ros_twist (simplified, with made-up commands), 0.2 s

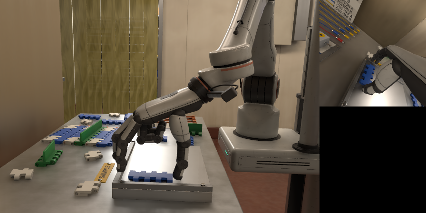R 424 460 56, 15 -1 -99, 99 1 15, 105, tips 22 3 176, 34 129 178, 9 129 178, -14 57 88, -31 56 80. Base. Camera 379 1085 315, 4 -98 -19, -100 -5 2

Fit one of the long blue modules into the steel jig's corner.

twist: {linear: {x: 0.056, y: 0.002, z: -0.001}, angular: {x: 0.00, y: 0.00, z: 0.00}}
gripper: {position: 0.104}
thumb: {thumb_x: 0.000, thumb_y: 0.000, thumb_z: 0.000}
index: {index_x: 0.000, index_y: 0.000, index_z: 0.000}
middle: {middle_x: 0.000, middle_y: 0.000, middle_z: 0.000}
ring: {ring_x: 0.000, ring_y: 0.002, ring_z: 0.007}
little: {little_x: 0.000, little_y: 0.000, little_z: 0.000}
cmd_vel: {linear: {x: 0.000, y: 0.000}, angular: {z: 0.00}}
